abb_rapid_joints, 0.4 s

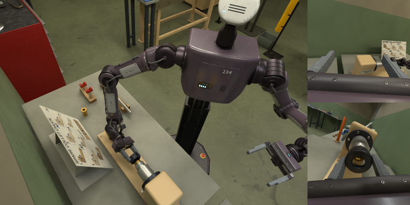R joints 25 63 -106 71 75 44 -127, 385 -299 949, 62 79 0, 68 -54 50, 58. L joints -15 37 32 128 -64 20 -124, 438 198 1238, 53 -84 -12, -83 -54 10, 110. Torso joints 875. Base. Camera 814 -148 1928, -64 -10 -77, -22 98 5
T_ROB_R: MoveAbsJ [24.8,63.5,-105.7,70.8,74.9,43.8,-126.6], vmax, fine, tool0;
T_ROB_R: g_MoveTo 57.8;
T_ROB_L: MoveAbsJ [-15.3,36.6,32.3,127.7,-64.2,20.4,-124.2], vmax, fine, tool0;
T_ROB_L: g_MoveTo 110.0;
Set_torso [874.7];
Set_base [0.0,0.0,0.0];

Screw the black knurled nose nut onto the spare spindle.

T_ROB_R: MoveAbsJ [25.6,63.5,-105.9,71.4,74.0,43.4,-127.3], vmax, fine, tool0;
T_ROB_R: g_MoveTo 47.9;
